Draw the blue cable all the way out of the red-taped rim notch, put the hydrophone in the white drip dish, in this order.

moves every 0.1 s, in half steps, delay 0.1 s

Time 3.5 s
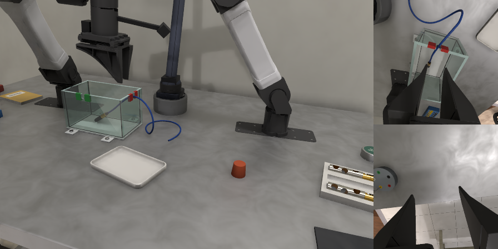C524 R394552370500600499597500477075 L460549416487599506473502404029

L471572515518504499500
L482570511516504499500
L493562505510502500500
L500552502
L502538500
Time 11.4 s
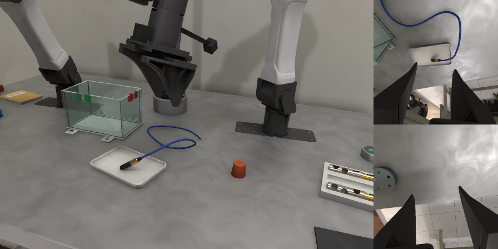C524 R394552370500600499597500477075 L490547383472594482556501417061

hold
hold
hold
hold
hold
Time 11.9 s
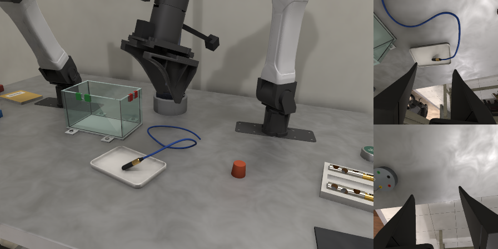C524 R394552370500600499597500477075 L490547383472594482556501417061

hold
hold
hold
hold
hold
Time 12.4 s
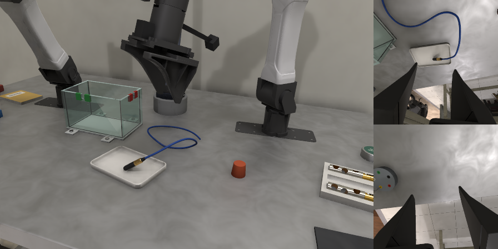C524 R394552370500600499597500477075 L490547383472594482556501417061

hold
hold
hold
L500498500
hold
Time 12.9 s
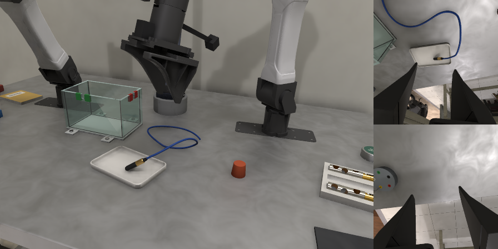C524 R394552370500600499597500477075 L490547383472594482556501417061

hold
hold
hold
hold
hold
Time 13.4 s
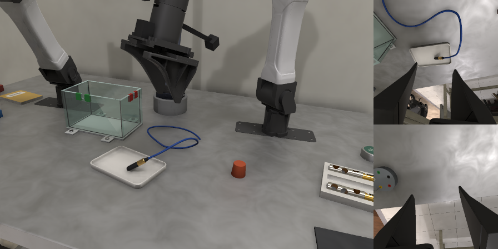C524 R394552370500600499597500477075 L490546383472594482556501417061

hold
hold
hold
hold
hold
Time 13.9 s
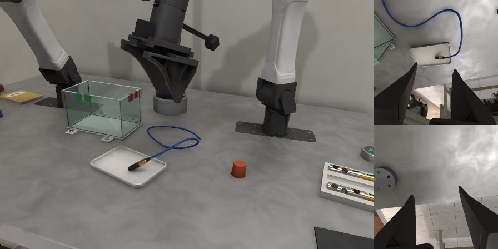C524 R394552370500600499597500477075 L490546383472594482556501417061

hold
hold
hold
hold
hold
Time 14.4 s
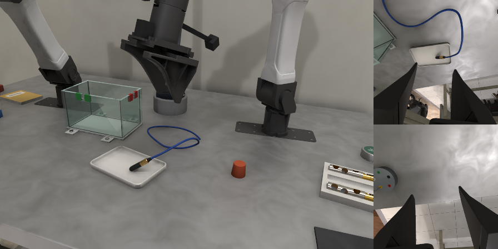C524 R394552370500600499597500477075 L490546383472594482556501417061

hold
hold
hold
hold
hold
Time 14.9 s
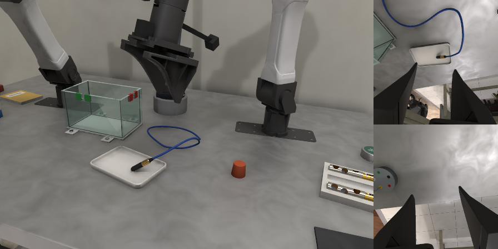C524 R394552370500600499597500477075 L490546383472594482556501417061

hold
hold
hold
hold
hold
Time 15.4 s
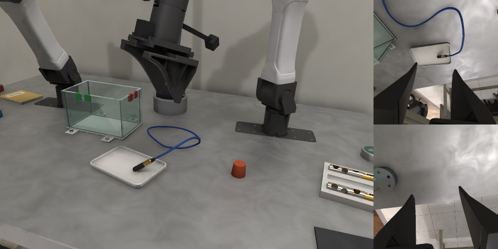C524 R394552370500600499597500477075 L490546383472594482556501417061

hold
hold
hold
hold
hold
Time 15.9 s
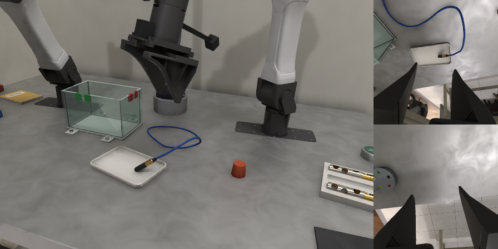C524 R394552370500600499597500477075 L490546383472594482556501417061

hold
hold
hold
hold
hold
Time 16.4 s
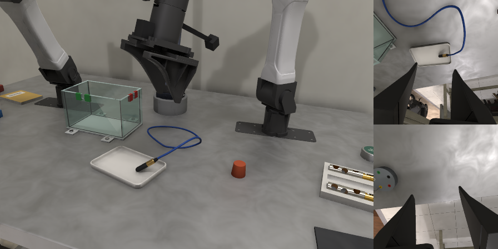C524 R394552370500600499597500477075 L490546383472594482556501417061

hold
hold
hold
hold
hold
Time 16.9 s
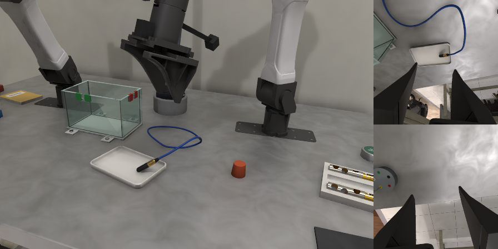C524 R394552370500600499597500477075 L490546383472594482556501417061

hold
hold
hold
hold
hold
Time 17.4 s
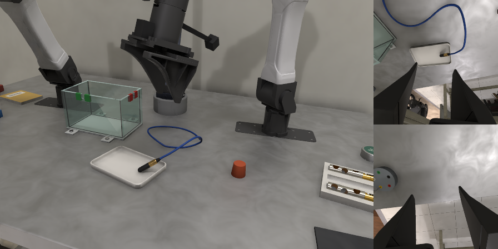C524 R394552370500600499597500477075 L490546383472594482556501417061

hold
hold
hold
hold
hold
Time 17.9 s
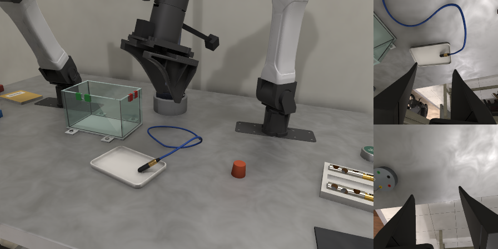C524 R394552370500600499597500477075 L490546383472594482556501417061

hold
hold
hold
hold
hold
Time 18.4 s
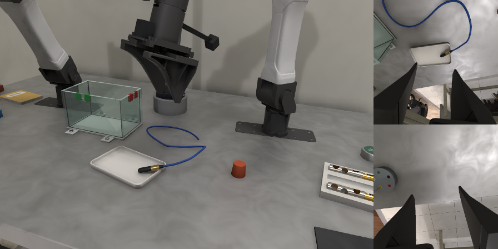C524 R394552370500600499597500477075 L490546383472594482556501417061

L503516484501512496493
L506532467501526492487
L510544455502536488500
L513544452500538488493
L513546454500538488500
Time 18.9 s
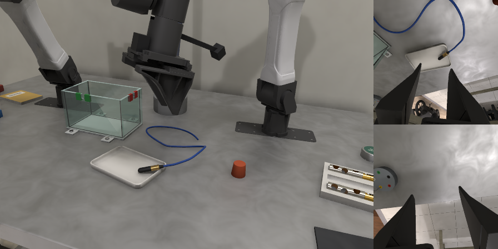C524 R394552370500600499597500477075 L491552377474596487542499409041

L512548456500540488494
L512552459502540488500
L511556465502538488500
L507562473502530490500
L506564481501520494500
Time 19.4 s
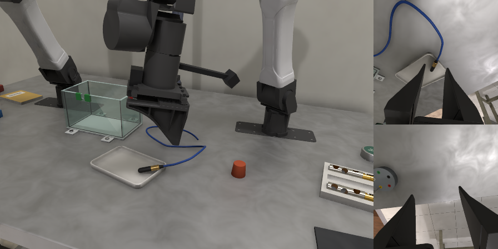C524 R394552370500600499597500477075 L494564368481598495512497401035

L504560491501510496500
L505552497
L502538500
L500524500500500500466
L500514498
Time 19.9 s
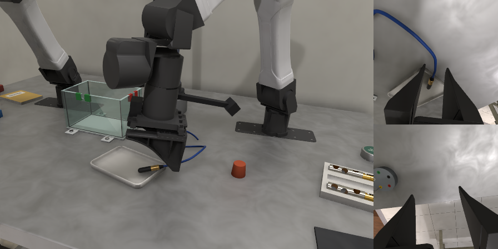C524 R394552370500600499597500477075 L495576366483598497506498400035

hold
hold
hold
hold
hold
L494478501500508500500
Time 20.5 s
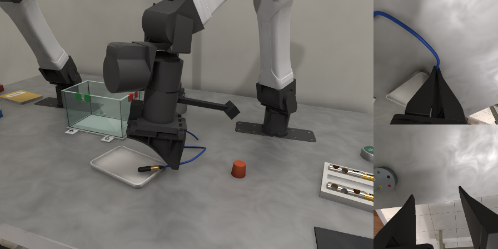C524 R394552370500600499597500477075 L495577366483598497506498400002

L481456503498516500500
L462448507498524500500
L441458513498532500500
L430474517498536500500
L428490517496536499500
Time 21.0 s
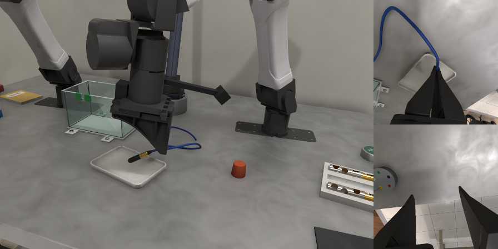C524 R394552370500600499597500477075 L487568367483598499489497401002

L436498516498528500500
L446500516498522500500
L467500512
hold
L498500502500502498500
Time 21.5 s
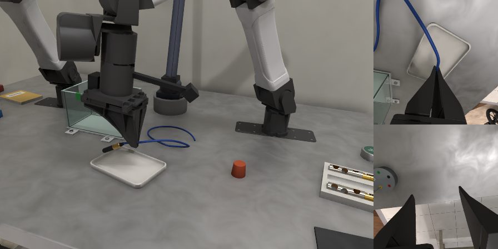C524 R394552370500600499597500477075 L475568371482598500471495404002

hold
hold
L509520498
L515538495
L518550493
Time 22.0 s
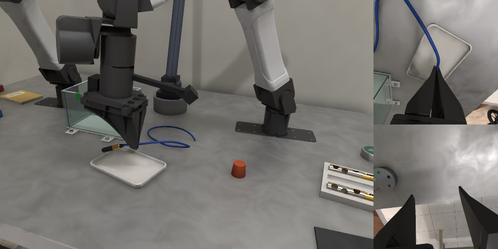C524 R394552370500600499597500477075 L475570371483599500471495404002

L514548490
L509534494
L505520497500500500526
hold
L500506498
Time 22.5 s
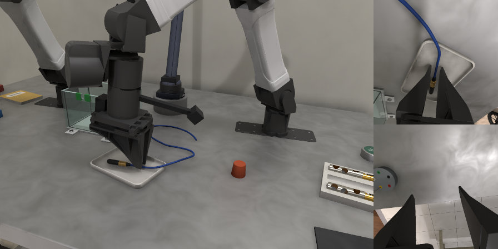C524 R394552370500600499597500477075 L478578369483599500471495404026

hold
hold
hold
L504464501
L508424500500500500517
L516394499
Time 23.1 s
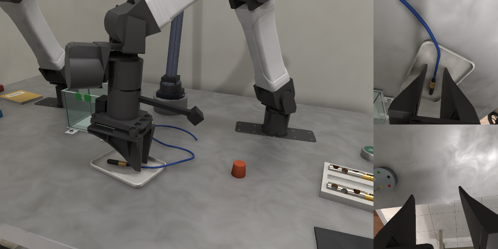C524 R394552370500600499597500477075 L478577369483599500471495404028

L522390500500500500533
L529396497
L530410493
L522442494
hold
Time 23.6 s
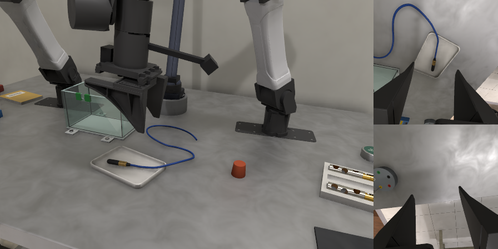C524 R394552370500600499597500477075 L483553368483599500471495404070

hold
hold
hold
hold
hold
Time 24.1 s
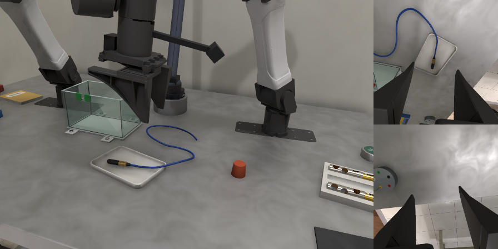C524 R394552370500600499597500477075 L484550368483599500471495404070

hold
hold
hold
hold
hold
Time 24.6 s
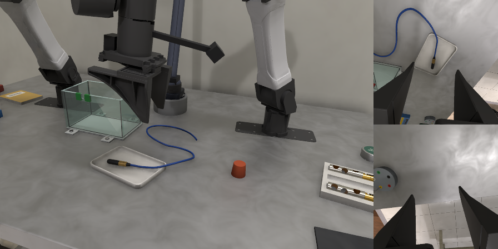C524 R394552370500600499597500477075 L484550368483599500471495404070

done
